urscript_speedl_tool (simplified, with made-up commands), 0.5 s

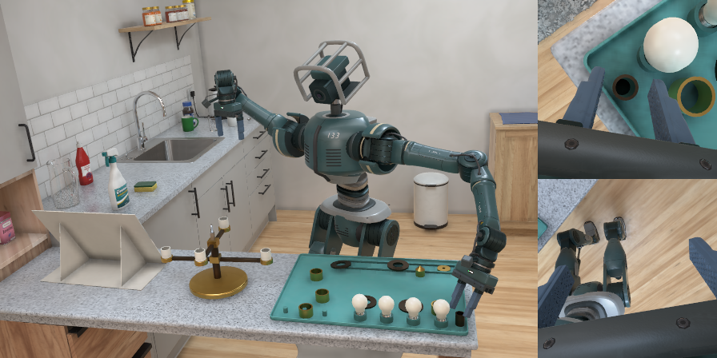R -185 483 2008, 0 100 0, -70 0 72, 110. L 456 867 1331, -46 86 -23, -45 -1 89, 43. Base. Camera 920, -3 32 95, 100 9 0

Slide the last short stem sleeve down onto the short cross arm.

right: speedl(in_tool([0.000, 0.000, 0.000, 0.00, 0.00, 0.00]), a=5)
right: rq_move(0)
left: speedl(in_tool([-0.018, 0.000, 0.032, 0.00, 0.00, -0.01]), a=5)
left: rq_move(156)
set_base([0.000, 0.000, 0.000])
